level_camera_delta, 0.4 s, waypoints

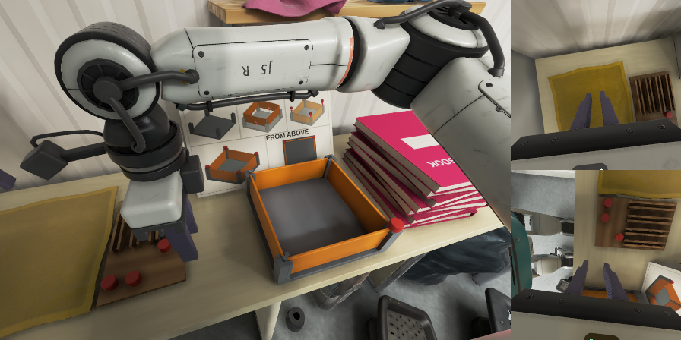R -108 311 174, 1 100 0, -22 0 98, 37. L -480 274 268, -7 97 24, 96 0 28, 20. Base. Head -15 42. Camera 438, 0 67 74, 100 0 0

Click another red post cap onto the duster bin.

R379538483501494501500 L500500500500500500500 B500500500
